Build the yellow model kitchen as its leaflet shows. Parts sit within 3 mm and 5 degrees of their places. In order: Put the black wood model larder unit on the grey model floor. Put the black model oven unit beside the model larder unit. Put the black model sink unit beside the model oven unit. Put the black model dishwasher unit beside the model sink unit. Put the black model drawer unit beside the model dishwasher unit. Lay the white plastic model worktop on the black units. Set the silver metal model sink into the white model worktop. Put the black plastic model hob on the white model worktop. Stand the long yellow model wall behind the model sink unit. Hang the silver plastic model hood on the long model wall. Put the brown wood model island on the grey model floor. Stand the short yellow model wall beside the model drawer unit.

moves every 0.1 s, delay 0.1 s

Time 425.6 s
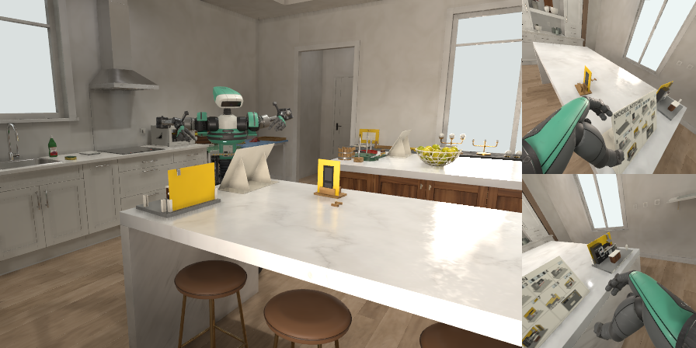C512 R381568865574565481474501403060t516509625i524584625m506584625r490540566l478539559e302545968 L519552893437565458444499583064t515493624i524414625m506414625r490460566l478460559e551529999

B497513489
B495524481
B492533474
R508497503500500501500 B491540468
B490544464
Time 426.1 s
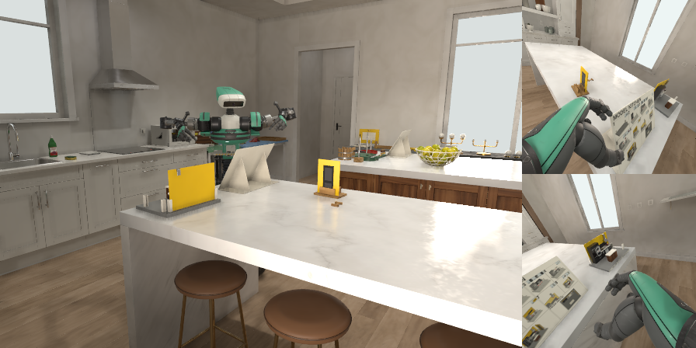C512 R384568875572565475466501406060t516509625i524584625m506584625r490540566l478539559e312545982 L524551891434565464452500587064t515493624i524414625m506414625r490460566l478460559e564529999

B490547462
B490547462
B491545463
B492541466
R500500499 B492536470
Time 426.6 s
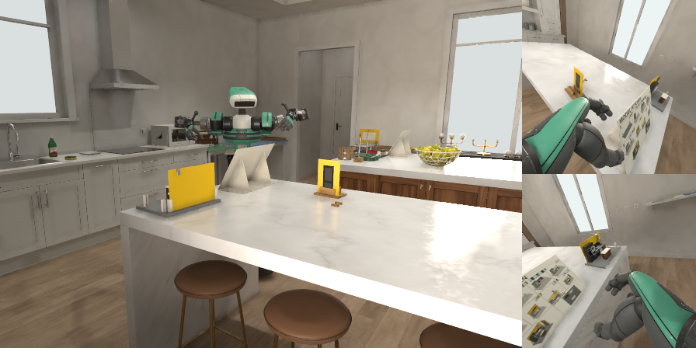C512 R391568888568565466455501411060t516509625i524584625m506584625r490540566l478539559e334545999 L532551888430565472462500593064t515493624i524414625m506414625r490460566l478460559e588529999

B493529477
B495521484
B498511491
B500507494
B502512490
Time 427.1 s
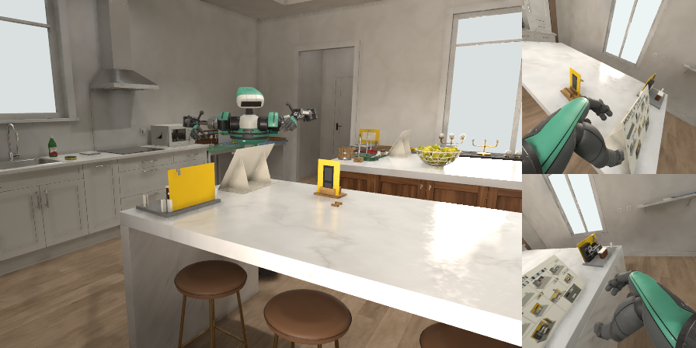C512 R394568894566565463450501413060t516509625i524584625m506584625r490540566l478539559e344545999 L535551885428565476468500595064t515493624i524414625m506414625r490460566l478460559e598529997

B503524480
B505537470
B506546463
B508553458
B508555455
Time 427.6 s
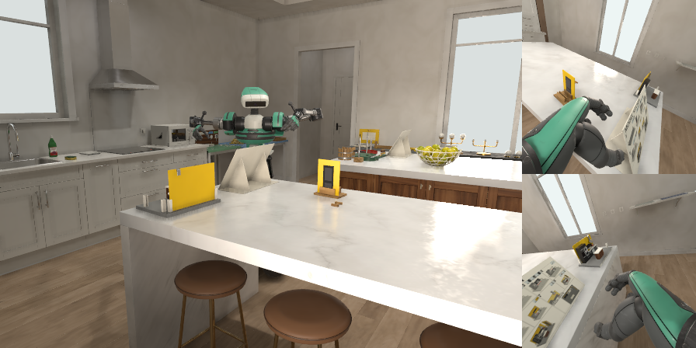C512 R403567899561565455440501420060t516509625i524584625m506584625r490540566l478539559e364545999 L542551873426565484479500598064t515493624i524414625m506414625r490460566l478460559e615529979

B508554456
B507548460
B507540466
B505530474
B502519485
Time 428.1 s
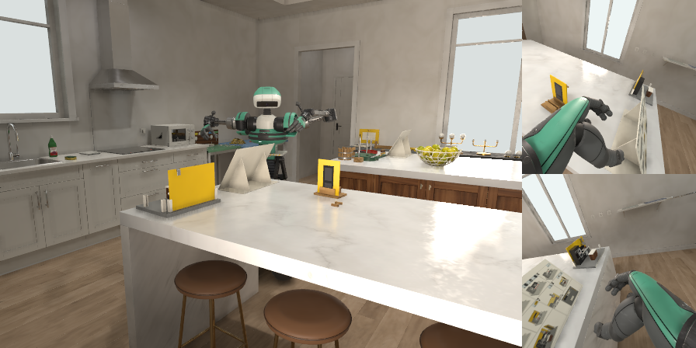C512 R411568902556565448431501427060t516509625i524584625m506584625r490540566l478539559e390545999 L546552860424565493491499600064t515493624i524414625m506414625r490460566l478460559e633529954

B501509493
B503511492
B508523483
B512538473
B516550465
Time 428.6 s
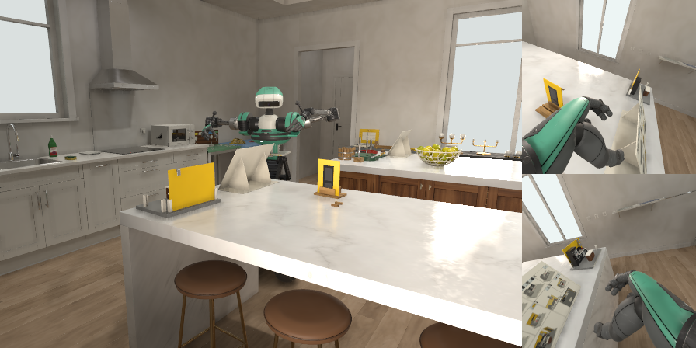C512 R413568903553564444427501432060t516509625i524584625m506584625r490540566l478539559e401545999 L545550853425566498497500600064t515493624i524414625m506414625r490460566l478460559e639529942

B519558460
B521562457
B521560457
B519555460
B516546465
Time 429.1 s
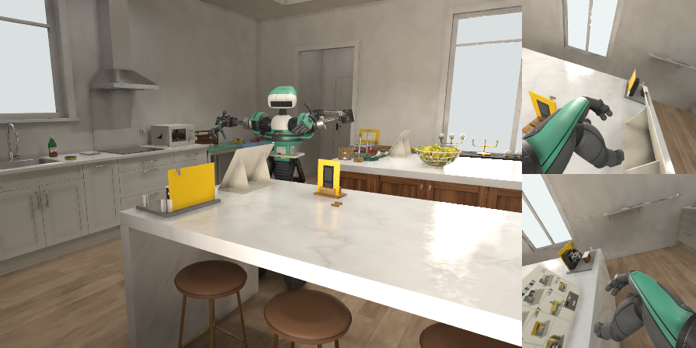C512 R428568895544565438418501443060t516509625i524584625m506584625r490540566l478539559e432545999 L552552827425565509512499599064t515493624i524414625m506414625r490460566l478460559e655529904

B512536473
B507523483
hold
hold
hold
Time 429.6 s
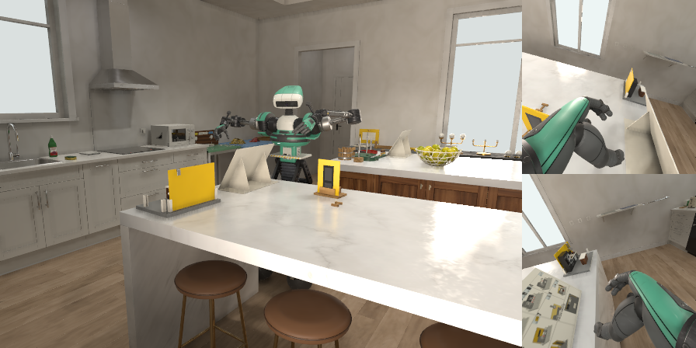C512 R431568894541565436415501447060t516509625i524584625m506584625r490540566l478539559e443545999 L552552820425565513516499599064t515493624i524414625m506414625r490460566l478460559e659529890

hold
hold
hold
hold
hold
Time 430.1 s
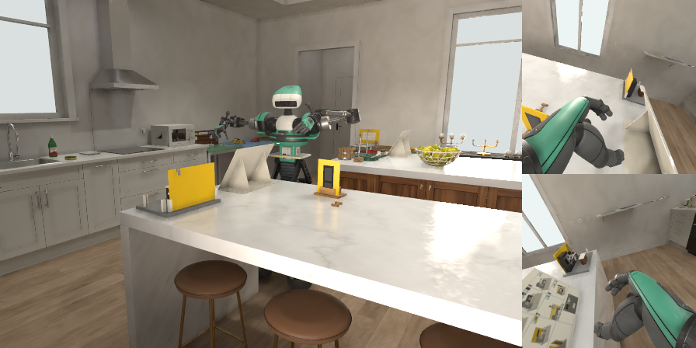C512 R431568894541565436415501447060t516509625i524584625m506584625r490540566l478539559e443545999 L552552820425565512516499599064t515493624i524414625m506414625r490460566l478460559e659529890

hold
hold
hold
Lt500501500i499498500m500499500
Lt500506501i499492501m499495501r500501506l501500502
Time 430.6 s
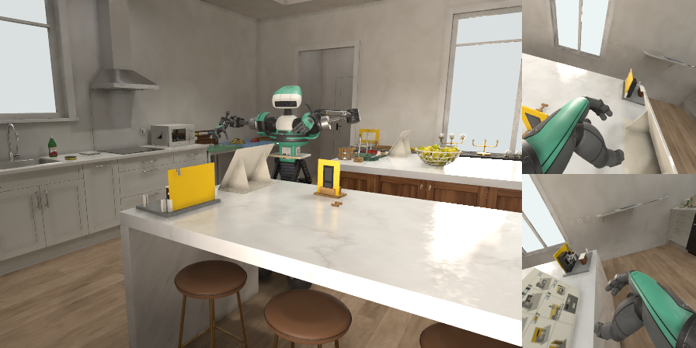C512 R430568895541565436415501447060t516509625i524584625m506584625r490540566l478539559e443545999 L551551821425565512516500599064t515493624i524414625m506414625r490460566l478460559e659529890

Lt500513500i498486500m499489501r499495531l502504517
Lt500516498i498487499m498484500r497465553l499486542
Lt500513498i498489498m498485499r494443547l493452545
Lr498441522l491438525
Lr501469502l494451501
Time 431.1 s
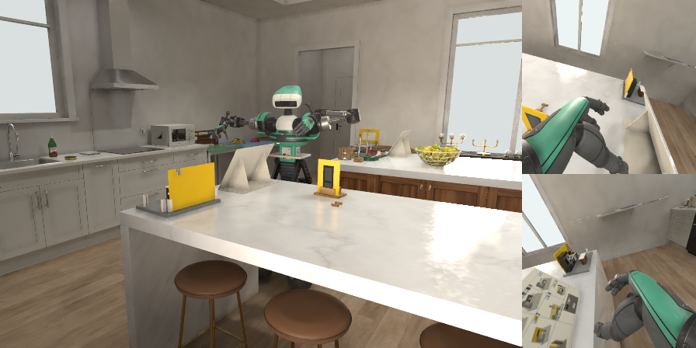C512 R430568895541565436415501447060t516509625i524584625m506584625r490540566l478539559e443545999 L551551821425565512516500599096t515512623i521394624m504394625r486403624l472410609e659529890

Lm500499500r502484497l500480494
Lt500499500i500503501m500502500r501497498l501500500
L505502493500502497500t500494501i500511501m500508500r501504499l501511504
L511506484499504493500t500489501i500515501m500513500r500512500l500511504
L518511473498507490500t500485501i500512500m500513500r500513500l500511502
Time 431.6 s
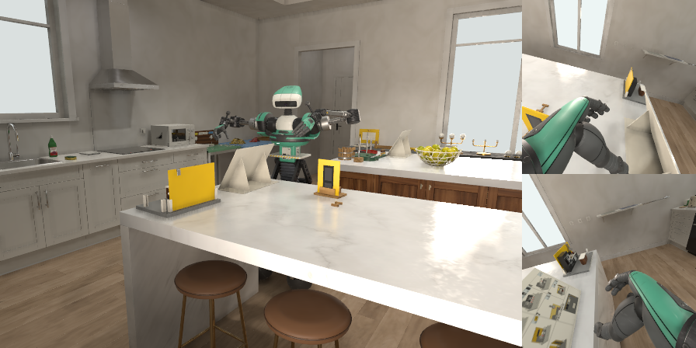C512 R430568895541565436415501447060t516509625i524584625m506584625r490540566l478539559e443545999 L553552818429569514518499598087t515506624i521406626m504402625r487402621l473412610e659531888

L523514466497508487500t500487500i500511500m500512500r500512500l499509500
L526516462496509485500t500488500i500512500m500512500r500512500
L527516462495510485500t500487500i500512500m500512500r500512500l500508499
L526516462495510485500t500488500i500512500m500512500r500512500l500510499
L527517462494510485500t500489500i500512500m500512500r500512500l500511500
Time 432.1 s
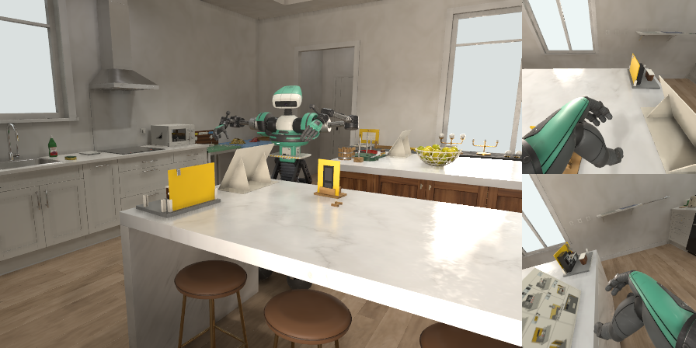C512 R430568895541565436415501447060t516509625i524584625m506584625r490540566l478539559e443545999 L568561798453586519536499593044t515484624i521426626m504423625r487424622l472428609e653543876

L527518462493510485500t500490500i500512500m500512500r500512500l500505500
L527517462493510485500t500490500m500512500r500512500l500505500
L526516462492510485500t500490500i500506500m500505500r500505500
L526517463492510485500t500496500i500504500m500505500r500504500l500503500
L526517463491509486500t500496500m500503500
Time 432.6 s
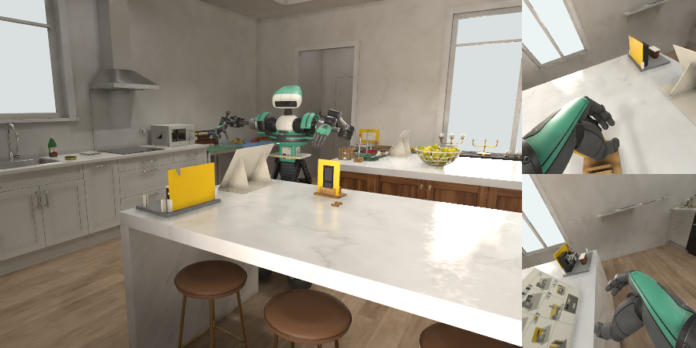C512 R430568895541565436415501447060t516509625i524584625m506584625r490540566l478539559e443545999 L582570781476596515551499586020t515471624i521437626m504435625r487436622l472435609e641556863

L526517463490509486500t500498499i500502499m500501499
L524516466490509487500t500499500i500500499m500501500
L522513470491508489500t500498500i500501500
L518510475493507491500t501491498i500504499m500503500
L515508480494505493500t501484495i500508498m500504499
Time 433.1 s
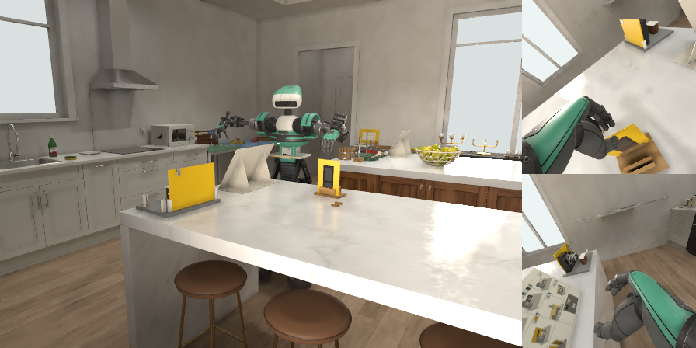C512 R430568895541565436415501447060t516509625i524584625m506584625r490540566l478539559e443545999 L594578764497600504563499577013t515467624i521440625m504438625r487437622l472436609e630557856

L509505487495503495500t500501500i500498500m500500501
Lt499507502m500499500
L501499499t499509503
Lm500499500
hold
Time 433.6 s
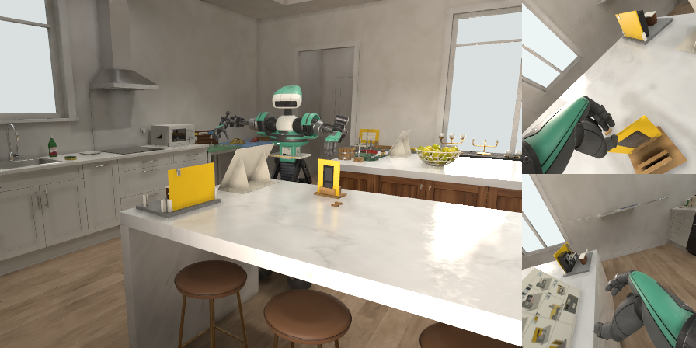C512 R430568895541565436415501447060t516509625i524584625m506584625r490540566l478539559e443545999 L597579761502600500565499576015t515468624i521438625m504438625r487437622l472436609e628557855

hold
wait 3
L500517500
L500534500
L501545500
L501544500
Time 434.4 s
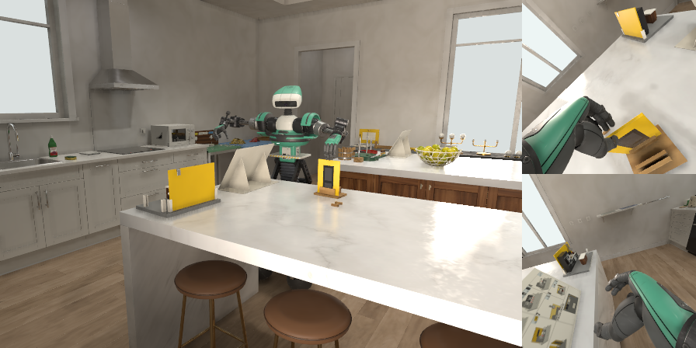C512 R430568895541565436415501447060t516509625i524584625m506584625r490540566l478539559e443545999 L597588761502600500565499576015t515468624i521438625m504438625r487437622l472436609e630561857

L501539500e506509506
L500531500
L500523500
L499519501
L500511500
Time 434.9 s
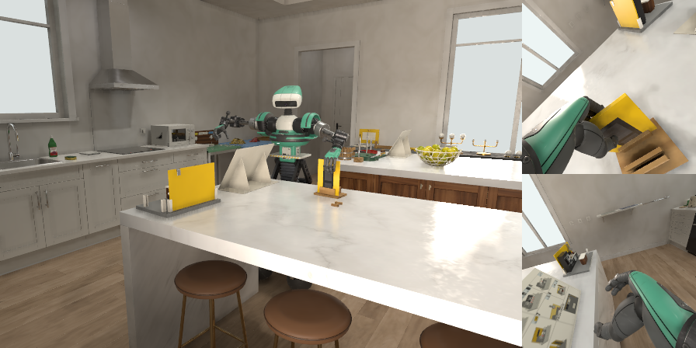C512 R430568895541565436415501447060t516509625i524584625m506584625r490540566l478539559e443545999 L597606761502600500565499576015t515468624i521438625m504438625r487437622l472436609e632565859

hold
hold
hold
Lt503482496i500511496m500511495
Lt504479494
Lt504479493i500511496m501511495
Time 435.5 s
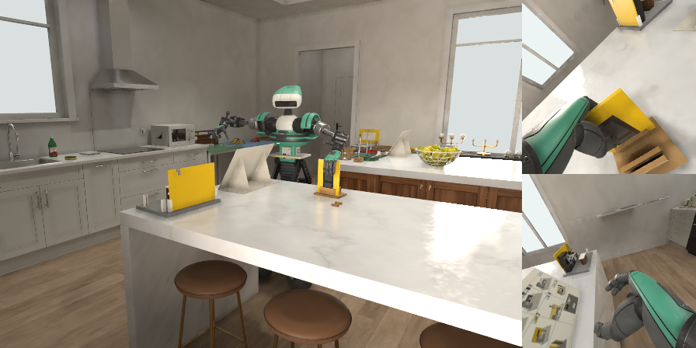C512 R430568895541565436415501447060t516509625i524584625m506584625r490540566l478539559e443545999 L597607761501600500565499576003t516461623i521443623m504444623r487437622l472436609e631565859

Lt504475488i500511495m501510494
Lt504475487
hold
hold
hold
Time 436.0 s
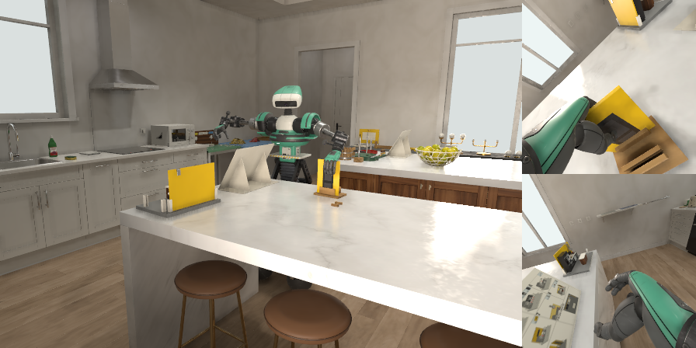C512 R430568895541565436415501447060t516509625i524584625m506584625r490540566l478539559e443545999 L597607761502600500565499576000t517459623i523444623m504444622r487437622l472436609e631565859

hold
L500485501
L499470502
L498456506
L496453515500501500500
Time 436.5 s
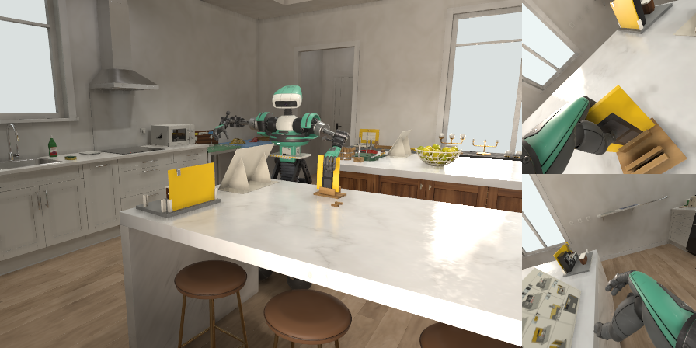C512 R430568895541565436415501447060t516509625i524584625m506584625r490540566l478539559e443545999 L596597762502600500565499576000t517459623i523444623m504445622r487437622l472436609e632563859

L492461531500502500500
L486474545500503500500
L484483553500504500500
L483484555501504500500
L482484555501504500500
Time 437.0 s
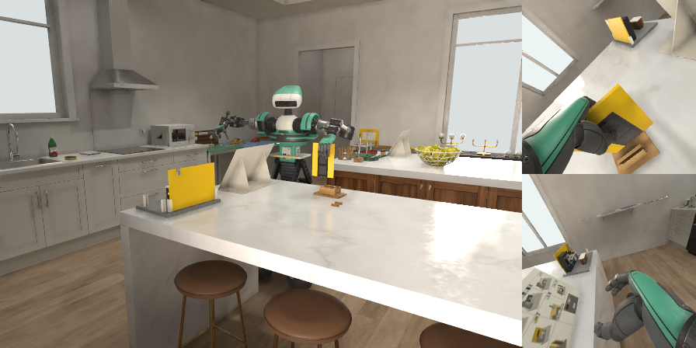C512 R431568895541565436415501447060t516509625i524584625m506584625r490540566l478539559e443545999 L590583783502600499569499572000t518459623i523443623m504445622r487437622l472436609e649551870

L481484555501504501500e524454531
L481485555501504501500e518460530
L483485554501504501500e514465530
L485487550501504500500
L487488544501503500500
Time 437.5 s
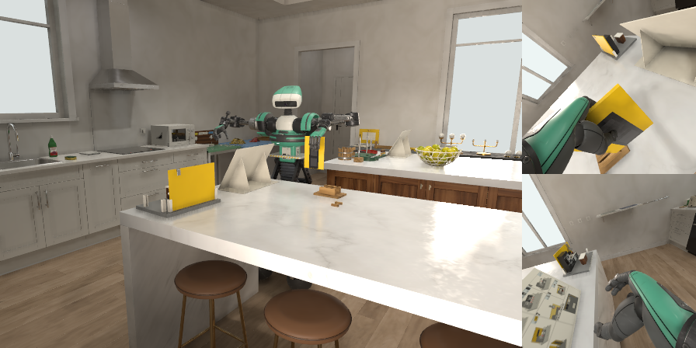C512 R430568895541565436415501447060t516509625i524584625m506584625r490540566l478539559e443545999 L581576810502600499574499568000t518459623i523443623m504445622r487437622l472436609e658531886

L489490536501503500500
L492492527
L495496515
hold
hold
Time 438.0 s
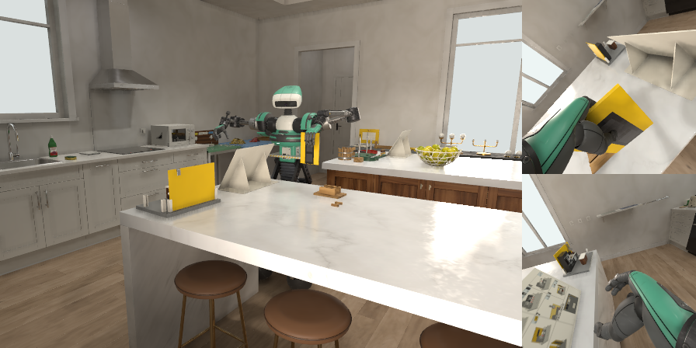C512 R430568895541565436415501447060t516509625i524584625m506584625r490540566l478539559e443545999 L577573822503600500575498566000t518459623i523443623m504445622r487437622l472436609e659527892

hold
L500499500501501500500
L500499500
B498498500
B494493500
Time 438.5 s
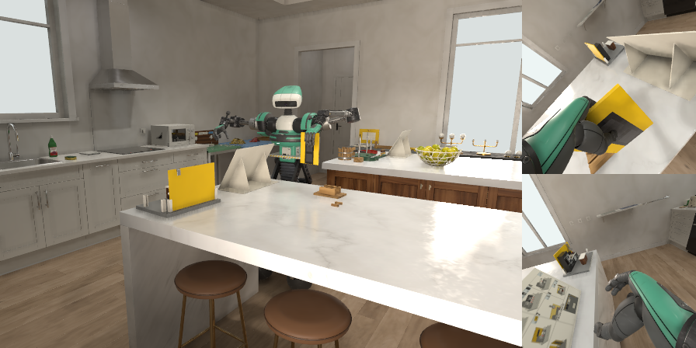C512 R430568895541565436415501447060t516509625i524584625m506584625r490540566l478539559e443545999 L577573822502600501576498565000t518459623i523443623m504445622r487437622l472436609e659527891

B489487500
B484481501
B480476501
B476472501
B473468501
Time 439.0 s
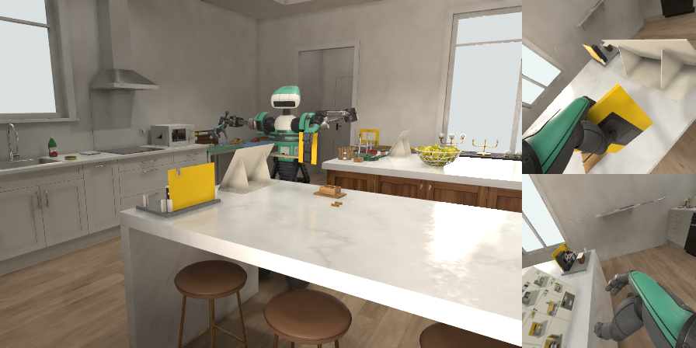C512 R427568907541565436416501446060t516509625i524584625m506584625r490540566l478539559e439545999 L574573835502600501576498565000t518459623i523443623m504445622r487437622l472436609e656527904

B470465501
B468463501
B467462501
B467461502
B467461502
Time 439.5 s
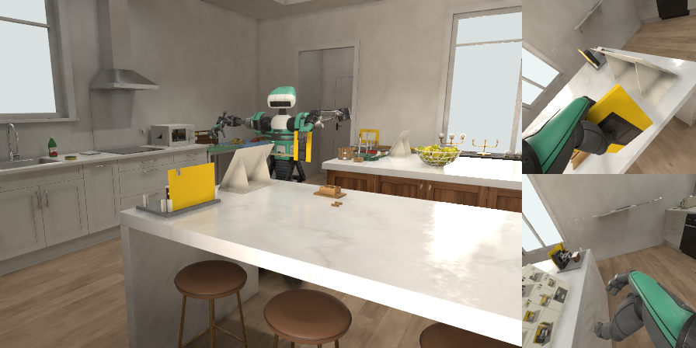C512 R420568930542565436416501446060t516509625i524584625m506584625r490540566l478539559e432545999 L568573859502600501576498566000t518459623i523443623m504445622r487437622l472436609e649527928

B467462501
B469463501
B471466501
B474469501
B477473501
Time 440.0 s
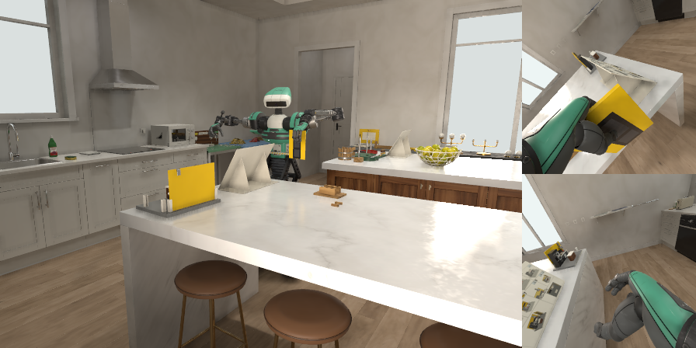C512 R414568953542565436416501446060t516509625i524584625m506584625r490540566l478539559e425545999 L561573882503600501575498566000t518459623i523443623m504445622r487437622l472436609e643527951

B481478501
B486483501
B490488500
hold
B500495500
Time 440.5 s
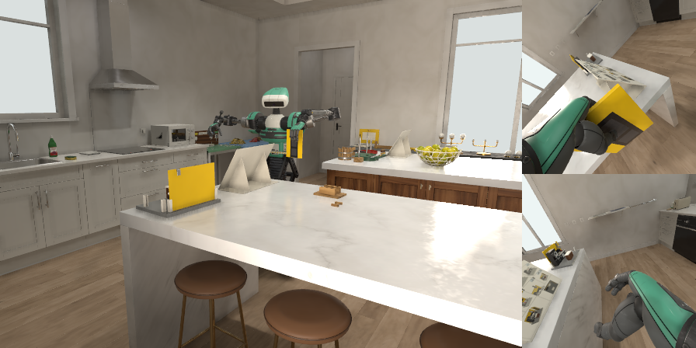C512 R411568963542565436416501446060t516509625i524584625m506584625r490540566l478539559e421545999 L558573892503600501575498566000t518459623i523443623m504445622r487437622l472436609e640527962

B505488500
B510475501
B516462501
B520451501
B523443501
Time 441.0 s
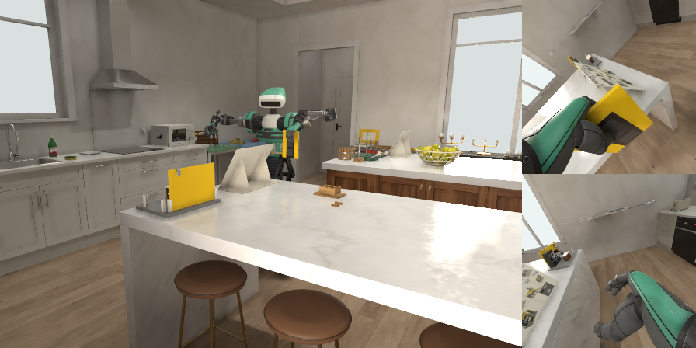C512 R394568965542565437416501445060t516509625i524584625m506584625r490540566l478539559e406545999 L542573895502600501575498566000t518459623i523443623m504445622r487437622l472436609e625527965

B525439502
B526439502
B525442502
B523447502
B520454502
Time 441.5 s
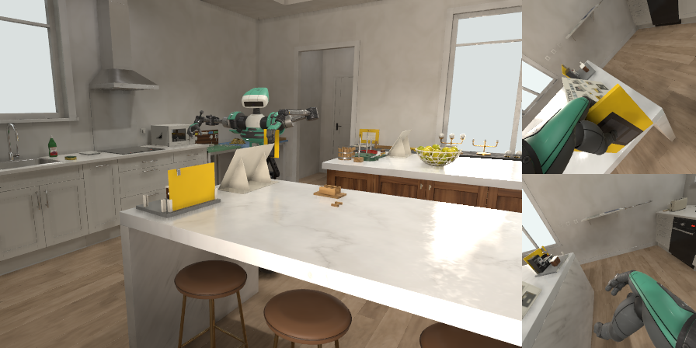C512 R361568970543565437417501445060t516509625i524584625m506584625r490540566l478539559e374545999 L510573900503600501574497567000t518459623i523443623m504445622r487437622l472436609e593527971

B515463501
B510475500
B505488500
B504495500
B509491500
